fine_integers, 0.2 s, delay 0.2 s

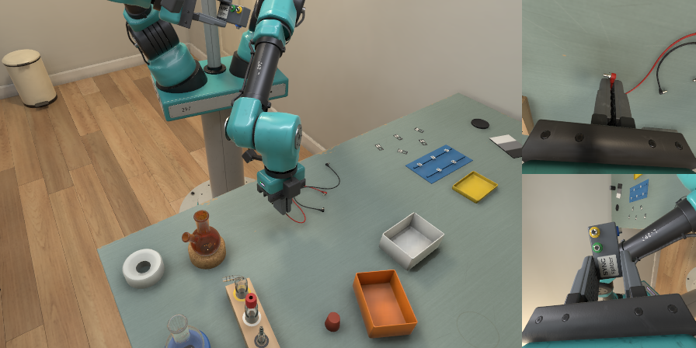R 610 -135 445, 17 91 -39, 23 -42 -88, 31. L 770 -71 58, 9 2 -100, -21 98 0, 3. Camera 1284 -323 659, -70 27 -66, 37 93 -1
61001,-13517,44469,-19782,-1236,-3243,3085,77027,-7110,5751,-3258,30349,160,285

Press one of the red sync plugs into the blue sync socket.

61387,-13891,44560,-19675,-1070,-3214,79,74540,-5549,11860,3712,30330,-99,41
